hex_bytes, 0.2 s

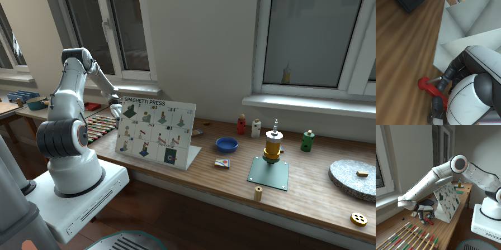R -421 597 1055, -13 95 -27, 80 -6 -60, 2, tips 24 48 154, 26 81 156, 9 61 98, -14 57 88, -30 57 79. Base. Camera 1397, -3 46 89, 100 7 0

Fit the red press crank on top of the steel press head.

800800800800800800FFB8008008008008008008018057E580180D7E27F480A7F0800800800
